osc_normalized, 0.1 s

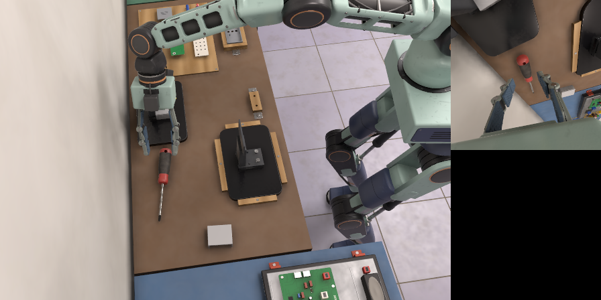R 692 140 882, 0 42 -91, -100 0 0, 60. Base. Camera 497 722 1809, 3 -52 -85, -100 -2 -2

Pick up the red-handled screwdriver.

[0.000, 0.000, 0.000, 0.000, 0.000, 0.000, 0.14, 0.000, 0.000, 0.000]
